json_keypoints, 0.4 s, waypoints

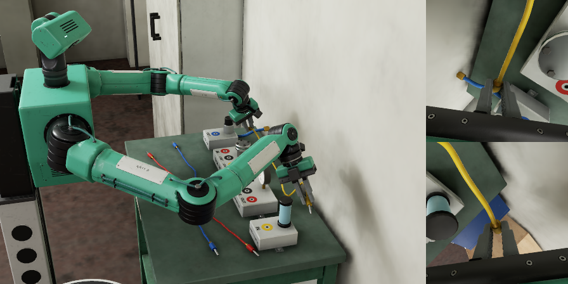R 758 -381 176, 28 -43 -86, 80 -38 45, 14. L 757 202 135, 33 30 -89, -90 -19 -40, 14. Base. Camera 151 -1611 1103, 21 85 -48, 97 -25 0
{"right": {"points": [723.8, -329.8, 279.0, 743.8, -374.3, 168.0, 771.5, -387.5, 183.6]}, "left": {"points": [717.3, 165.5, 242.3, 741.5, 198.9, 128.4, 772.0, 205.2, 141.8]}, "base": [0.0, 0.0, 0.000]}

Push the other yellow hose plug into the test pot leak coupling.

{"right": {"points": [670.5, -336.8, 295.3, 710.0, -369.9, 186.4, 720.9, -383.9, 196.5]}, "left": {"points": [666.1, 155.2, 283.2, 707.1, 169.7, 170.9, 722.0, 180.0, 179.4]}, "base": [-0.2, 0.1, 0.000]}
